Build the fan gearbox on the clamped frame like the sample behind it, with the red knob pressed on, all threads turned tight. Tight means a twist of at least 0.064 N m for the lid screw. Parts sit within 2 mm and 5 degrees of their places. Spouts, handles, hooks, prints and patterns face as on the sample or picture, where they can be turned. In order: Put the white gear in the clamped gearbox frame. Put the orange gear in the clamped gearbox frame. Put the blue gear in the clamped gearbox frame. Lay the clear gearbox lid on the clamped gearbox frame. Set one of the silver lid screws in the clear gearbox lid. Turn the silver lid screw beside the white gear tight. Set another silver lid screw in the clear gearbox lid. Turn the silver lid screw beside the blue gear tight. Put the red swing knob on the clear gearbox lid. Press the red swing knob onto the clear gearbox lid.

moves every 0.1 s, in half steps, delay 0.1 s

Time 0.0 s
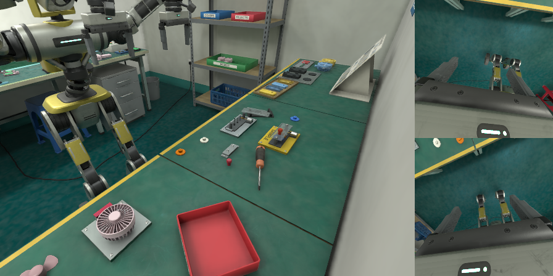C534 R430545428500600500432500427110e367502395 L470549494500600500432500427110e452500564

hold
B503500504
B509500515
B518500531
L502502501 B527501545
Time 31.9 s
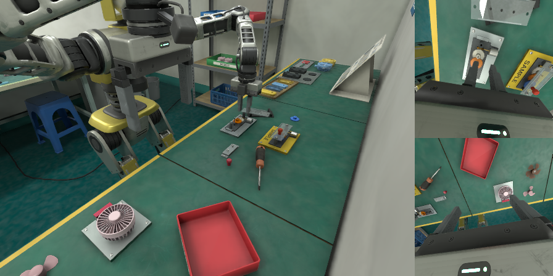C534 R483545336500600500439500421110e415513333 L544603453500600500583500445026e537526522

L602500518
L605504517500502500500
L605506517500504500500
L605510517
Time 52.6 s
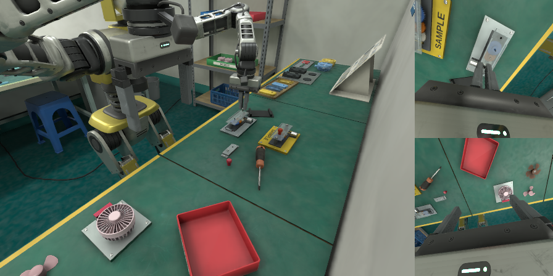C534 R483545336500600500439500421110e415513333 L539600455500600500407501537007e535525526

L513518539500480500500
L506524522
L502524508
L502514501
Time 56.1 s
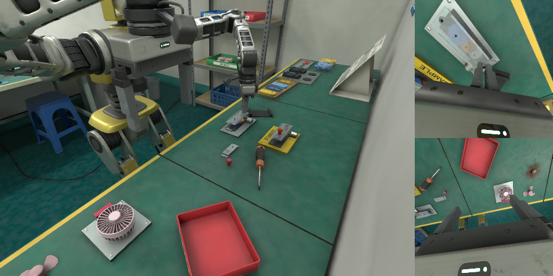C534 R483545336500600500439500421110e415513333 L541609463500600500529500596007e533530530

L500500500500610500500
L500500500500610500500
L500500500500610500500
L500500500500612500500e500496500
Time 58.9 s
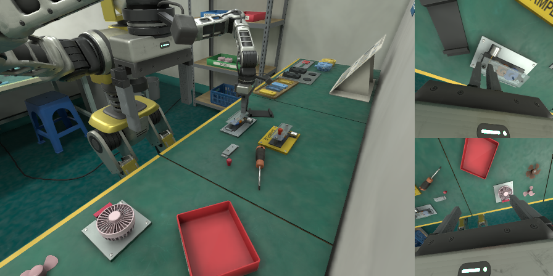C534 R483545336500600500439500421110e415513333 L541609462500600500489500401013e533531530

L500500500500388500500
L500500500498388499500e499498497
L500502500498388499500
L500500500500388500500
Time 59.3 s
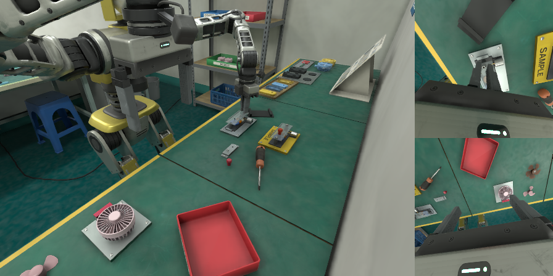C534 R483545336500600500439500421110e415514333 L541609463501600500559500419013e533531530

L500500500500388500500
L500500500500388500500e501498498
L500500500498388499500
L500500500498388499500
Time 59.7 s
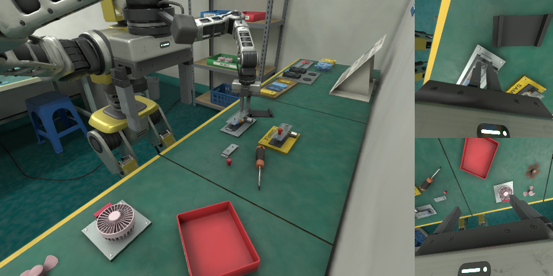C534 R483545336500600500439500421110e415513333 L541609462500600500599500490013e534531530

L500500500500388500500e500500500
L500500500500388500500
L500500500500388500500
L500500500500388500500e501496498
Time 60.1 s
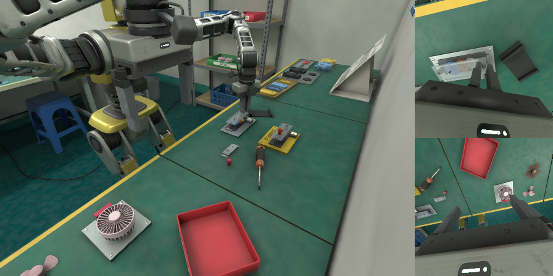C534 R483545336500600500439500421110e415514333 L541609462500600500566500575013e533532531

L500500500500388500500
L500500500500388500500
L500500500500388500500
L500500500500388500500e500500500
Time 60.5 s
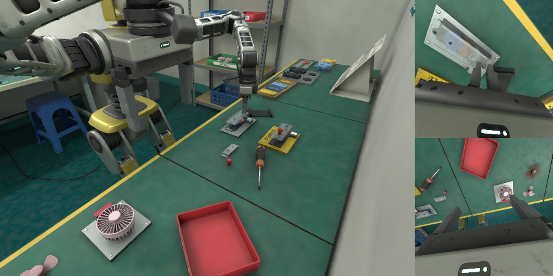C534 R483545336500600500439500421110e415513333 L541609462500600500498500600013e533532530

L500500500500388500500
L500500500500388500500
L500502500500388500500e501500498
L500500500498394499500
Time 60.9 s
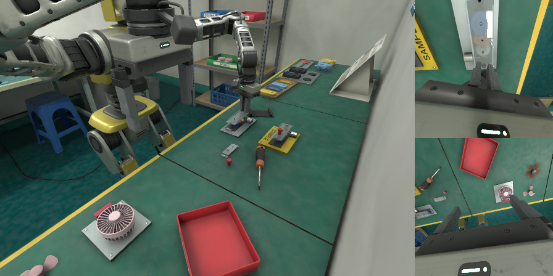C534 R483545336500600500439500421110e415513333 L541609463500600500418500557013e533532530

L500500500498420499500
L500500500500448500500
L500500500502474501500
hold
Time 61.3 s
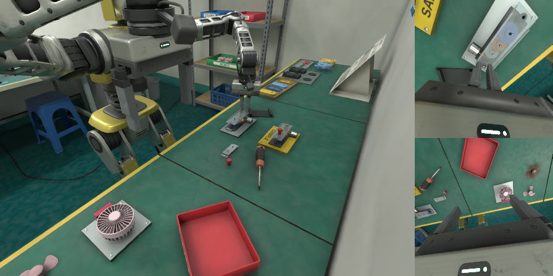C534 R483545336500600500439500421110e415513333 L541609462500600500402500518013e533532531

L500500500500500500500
hold
L500500500500506500487
L500500500500526500500
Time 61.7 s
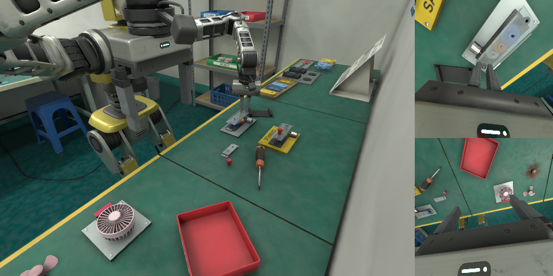C534 R483545336500600500439500421110e415513333 L541609463500600500402500521007e533532531

L500500500500552500500
L500500500500580500500e500494500
L500500500500602500500
L500500500500610500500
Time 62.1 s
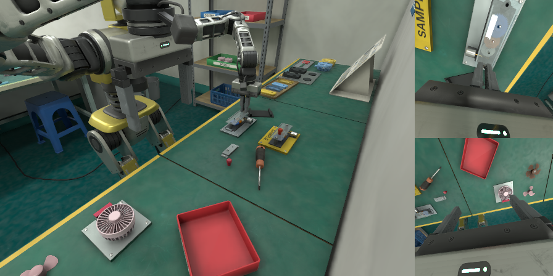C534 R483545336500600500439500421110e415513333 L541609463500600500426500568007e533532531

L500500500500612500500e500496500
L500500500500612500500
L500500500500612500500
L500500500500612500500
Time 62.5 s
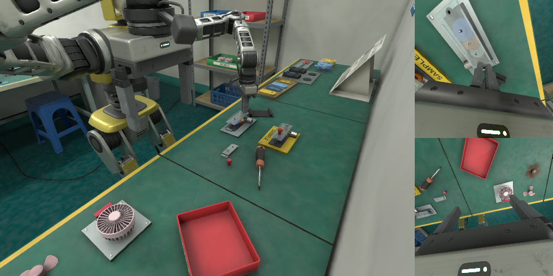C534 R483545336500600500439500421110e415513333 L541609463500600500502500600007e533532531

L500500500500612500500e499494502
L500500500500612500500
L500500500500612500500
L500500500500612500500
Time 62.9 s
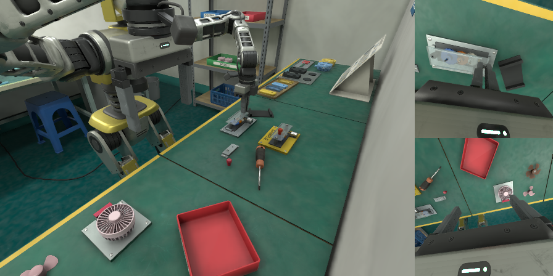C534 R483545336500600500439500421110e415514333 L541609463500600500576500565007e533532531

L500500500500612500500e500494500
L500500500500612500500
L500500500500612500500
L500500500500612500500
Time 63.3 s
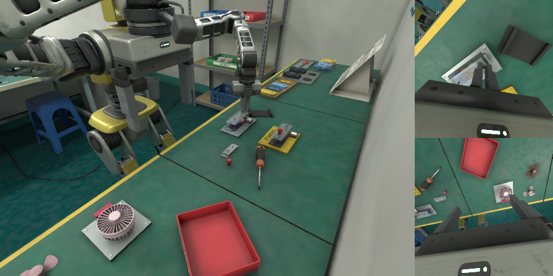C534 R483545336500600500439500421110e415513333 L541609463500600500599500487007e533531530

L500500500500612500500e500494500
L500500500500612500500
L500500500500612500500
L500500500500612500500
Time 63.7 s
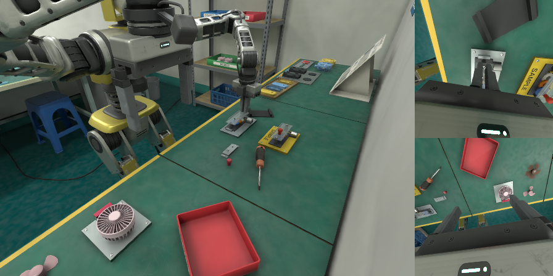C534 R483545336500600500439500421110e415513333 L541609463500600500556500417007e533531530

L500500500500612500500e500494500
L500500500500612500500
L500500500501612498500
L500500500501612498500
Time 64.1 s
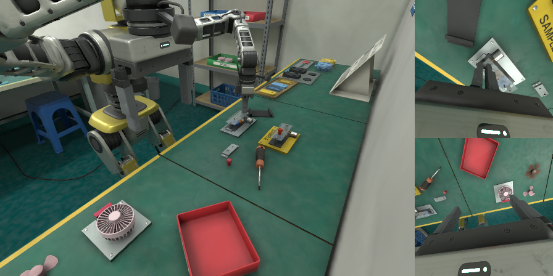C534 R483545336500600500439500421110e415513333 L541609463500600500475500403007e533531530

L500500500500612500500e500494500
L500500500500612500500
L500500500500606500500
L500500500500582500500
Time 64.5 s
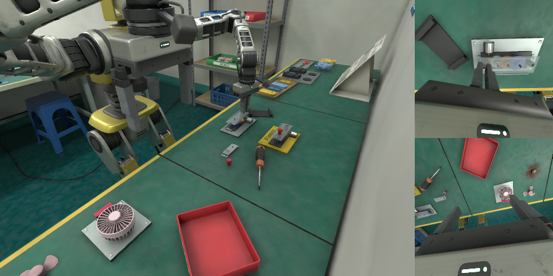C534 R483545336500600500439500421110e415513333 L541609462500600500412500453007e533530530

L500500500500548500510
L500500500500500500506
L500500500500456500500e501494494
L500500500500420500500
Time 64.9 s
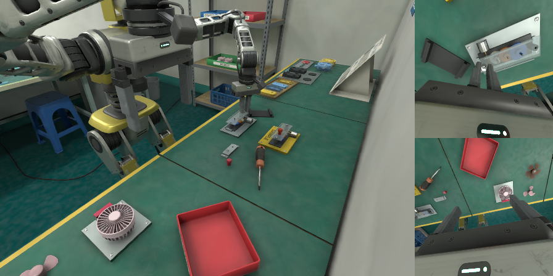C534 R483545336500600500439500421110e415513333 L541610462500600500413500450013e533530530

L500500500500398500500
L500500500500390500500
L500500500500388500500e501500498
L500500500500388500500
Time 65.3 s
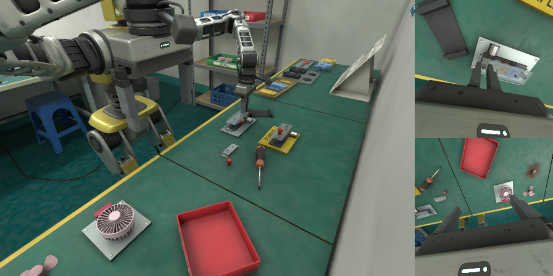C534 R483545336500600500439500421110e415513333 L541609462500600500468500405013e534530530

L500500500500388500500
L500500500499388502500e499500502
L500500500500388500500
L500500500500388500500
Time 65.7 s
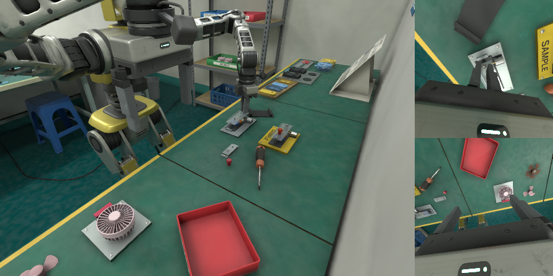C534 R483545336500600500439500421110e415513333 L541609463500600500549500413013e534531530

L500500500498388499500e499500502
L502500501498388499500
L500500500500388500500
L500500500500388500500
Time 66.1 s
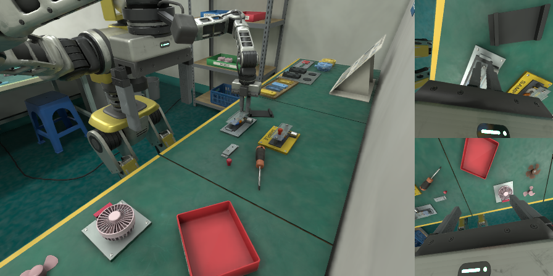C534 R483545336500600500439500421110e415513333 L541610463500600500598500479013e533531530

L500500500500388500500e500498500
L500500500500388500500
L500500500500388500500
L500500500500388500500e500500500
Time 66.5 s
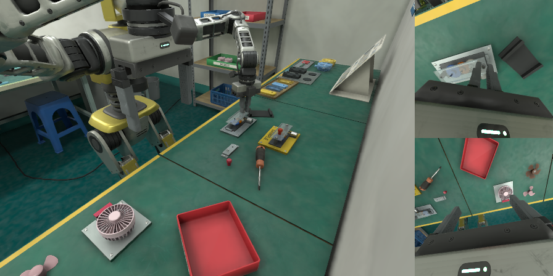C534 R483545336500600500439500421110e415513333 L542609462500600500581500559013e533532530

L500500500500388500500
L500500500500388500500
L500500500500388500500e500498500
L500500500500388500500
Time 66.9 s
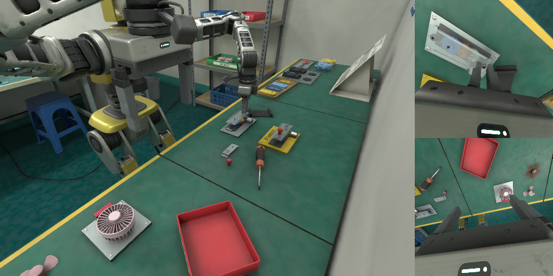C534 R483545336500600500439500421110e415514333 L542610463500600500499500600013e533532530

L500500500500388500500
L500500500500388500500
L500500500500388500500e501498498
L500500500498388499500
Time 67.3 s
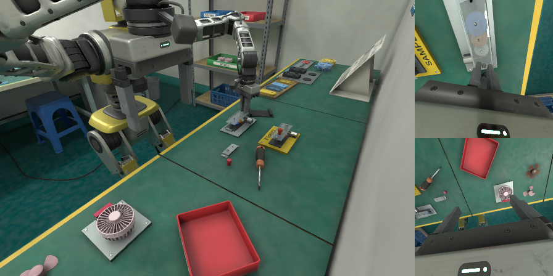C534 R483545336500600500439500421110e415513333 L541610463500600500432500573013e533532531

L500500500498394499500
L500500500500418500500
L500500500502448501500
L500500500500476500500
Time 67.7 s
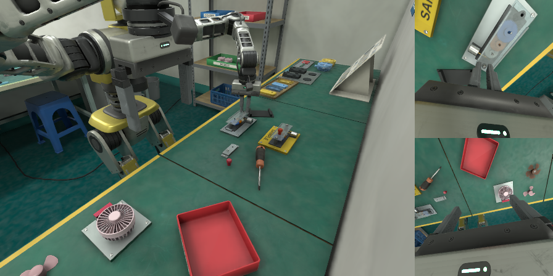C534 R483545336500600500439500421110e415513333 L541609463500600500402500520013e533533531

L500500500500492500500
hold
hold
L500500500500526500487e500492500
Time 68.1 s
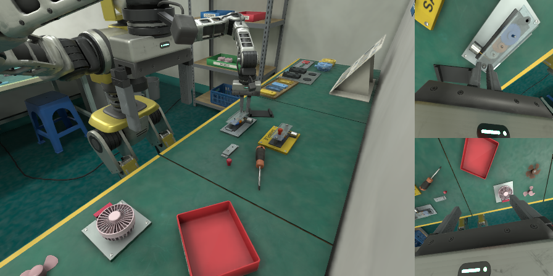C534 R483545336500600500439500421110e415513333 L541610463500600500402500519013e533533531

L500500500500556500500
L498500499500582500500
L500500500500602500500
L500500500500610500500e499496502
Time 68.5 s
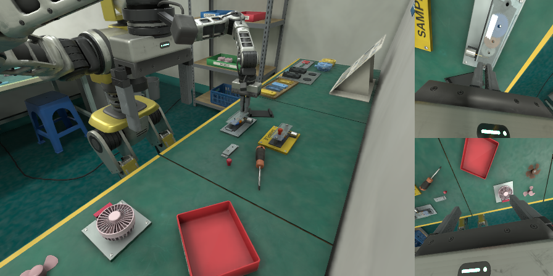C534 R483545336500600500439500421110e415513333 L541610463500600500434500575007e533532531

L500500500500612500500
L500500500500612500500
L500500500500612500500e500498500
L500500500500612500500
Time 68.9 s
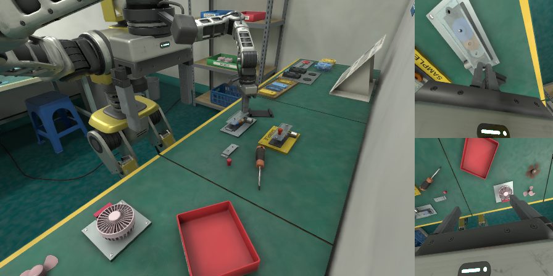C534 R483545336500600500439500421110e415513333 L542610463500600500502500600007e533532531

L500500500500612500500
L500500500500612500500e500494500
L500500500500612500500
L500500500500612500500
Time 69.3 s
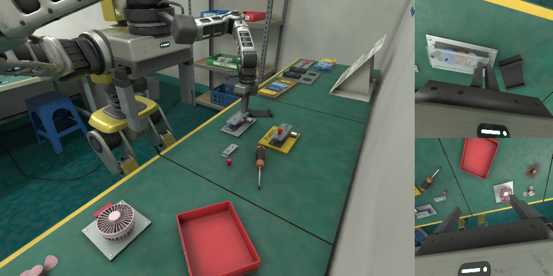C534 R483545336500600500439500421110e415513333 L541610462500600500582500557007e533531530

L500500500500612500500
L500500500500612500500e500496500
L500500500501612498500
L500500500501612498500
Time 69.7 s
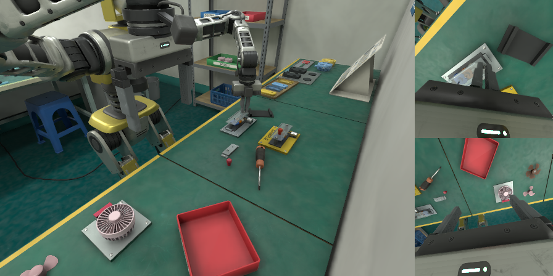C534 R483545336500600500439500421110e415514333 L541610462500600500597500476007e533531530

L500500500500612500500e500496500
L500500500500612500500
L500500500500612500500
L502500501500612500500
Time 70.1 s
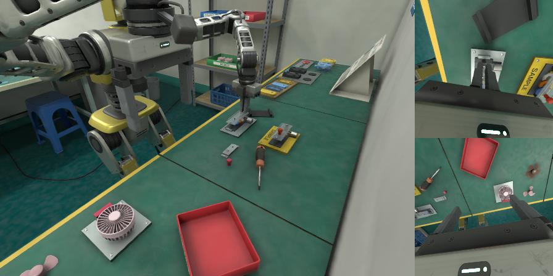C534 R483545336500600500439500421110e415513333 L541610462500600500547500412007e533531530

L502498501500612500500e500494496
L502500501500612500500
L500500500500612500500
L500500500501612498500
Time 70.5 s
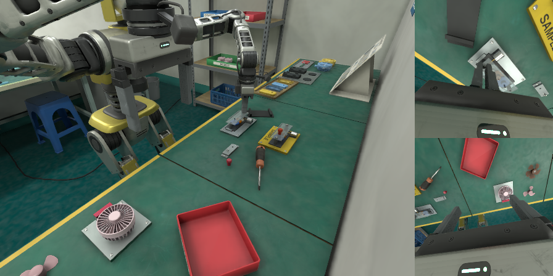C534 R483545336500600500439500421110e415514333 L541610463500600500475500403007e533531530

L500498500501612498500e501494498
L500498500500612500500
L501498498500606500500
L501498498500582500500
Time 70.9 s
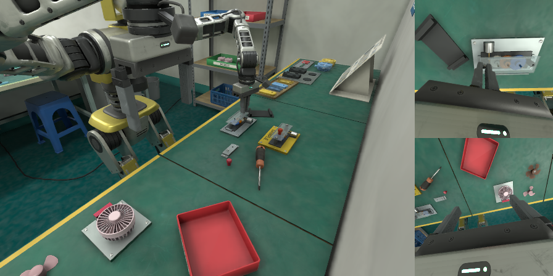C534 R483545336500600500439500421110e415513333 L541610463500600500409500460007e533530530

L501498498500548500510
L500498500500500500506
L499500502500456500500e500494496
L500502500500420500500
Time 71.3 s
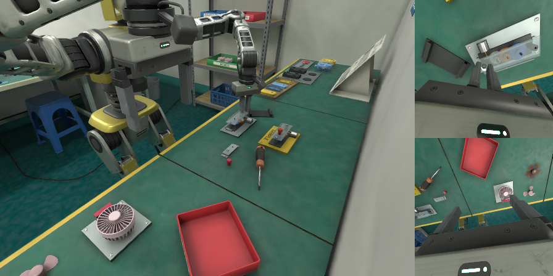C534 R483545336500600500439500421110e415513333 L541609463500600500410500457013e533530530

L500500500500398500500
L499500502500390500500
L500500500500388500500e500500500
L500500500500388500500
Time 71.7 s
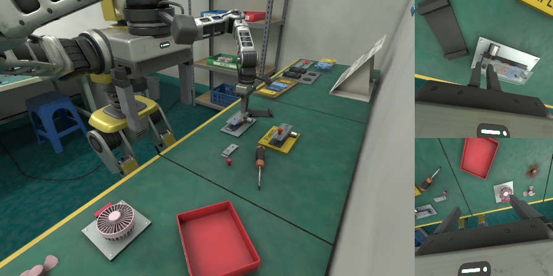C534 R483545336500600500439500421110e415513333 L541610463500600500468500405013e534530530

L500500500500388500500
L500500500497388501500e498498503
L500500500498388499500
L500500500500388500500
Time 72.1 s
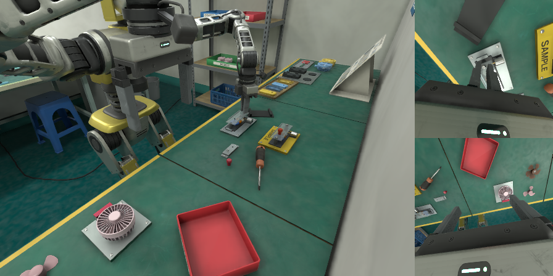C534 R483545336500600500439500421110e415513333 L542609463501600500549499413013e533530530

L500502500500388500500
L500500500500388500500e500500500
L500500500499388502500
L500500500500388500500
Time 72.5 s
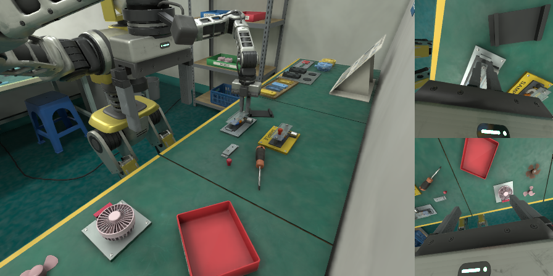C534 R483545336500600500439500421110e415514333 L541609462500600500598500479013e533531530

L500500500500388500500e501498498
L498500499500388500500
L500500500500388500500
L500500500500388500500
